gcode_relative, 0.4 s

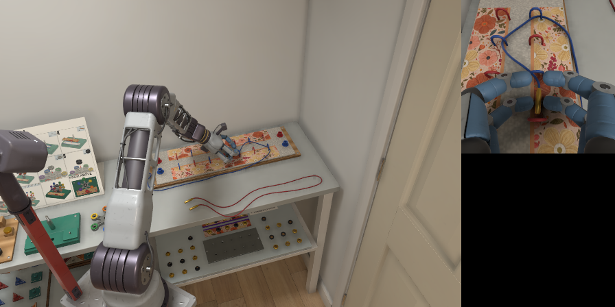R 980 94 39, 50 -50 -71, -70 -72 2, 12, tips 18 -14 131, 18 14 130, -18 14 131, -18 -14 131. Camera -12 -548 1082, 62 41 -66, 51 -86 -5

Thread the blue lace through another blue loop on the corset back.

G91 G1 X6.5 Y-5.4 Z3.3 A0.0 B0.0 C0.0 S15.9
M100 (thumb) 0.0 -0.9 -0.3
M100 (ring) 0.0 1.0 -0.1
